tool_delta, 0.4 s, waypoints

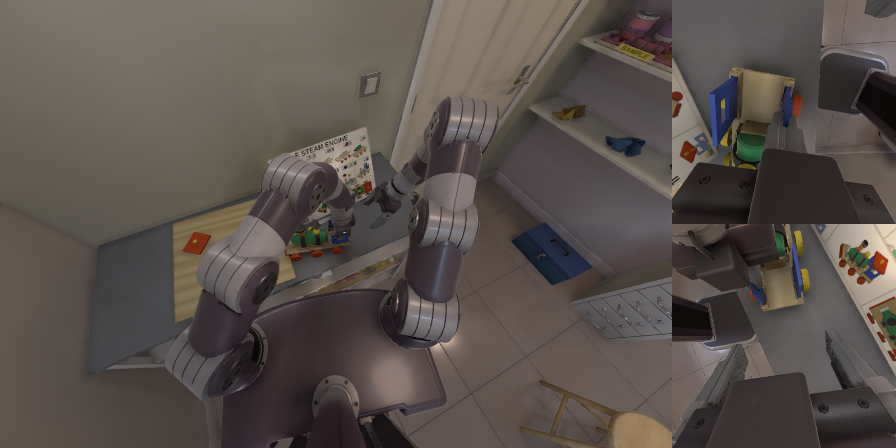R 124 669 449, -48 87 -8, -17 -1 99, 94. L 15 730 395, 0 100 1, 19 1 -98, 4. Base. Camera 838, 0 85 52, 100 0 0

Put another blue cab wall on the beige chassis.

R500500500 L500500509500500500496 B500500500
